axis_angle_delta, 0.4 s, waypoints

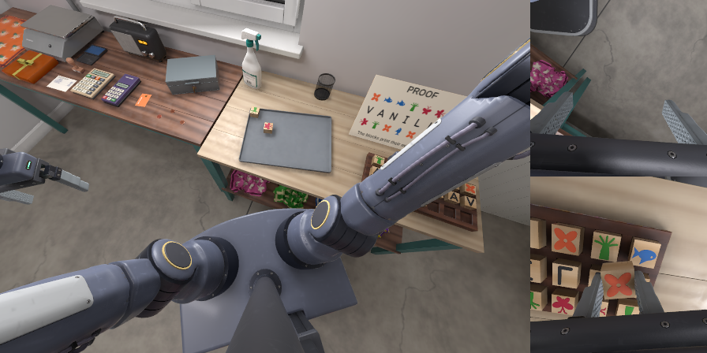R 191 -520 86, 0 0 -100, 35 94 0, 36. L 289 412 295, 0 0 -100, 0 100 0, 110. Base. Head -14 66. Camera 29 -15 709, 40 -10 -91, -25 -97 0

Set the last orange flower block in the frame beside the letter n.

right position: -11.3 -11.8 -0.3; rotation: -0.01 0.00 -1.00 13.0; gripper: 2.9
left position: 0.0 0.0 0.0
base: 0.0 0.0 0.0
